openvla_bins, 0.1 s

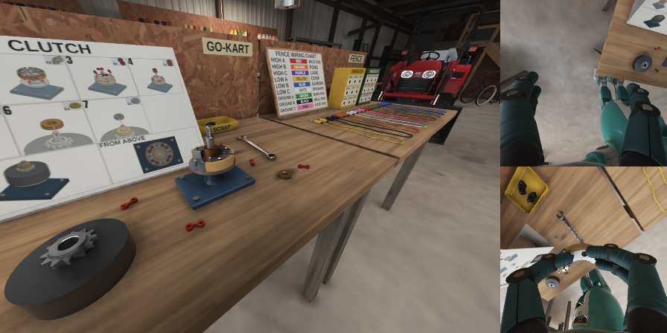R 86 -399 387, 0 87 50, 100 3 -6, 24, tips 0 -23 131, 12 11 128, -12 24 132. L -489 -130 -202, 0 87 50, 70 -36 62, 126, tips 0 75 145, 12 -74 147, -12 -74 147. Base. Head -46 30. Camera 212, 0 -87 -50

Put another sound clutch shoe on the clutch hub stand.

126 131 127 128 126 127 17 128 128 128 128 128 128 128 128 128 128 128 128 128 128 128 255 128 128 128 128 128 128 128 128 128 128 128 128 128 128
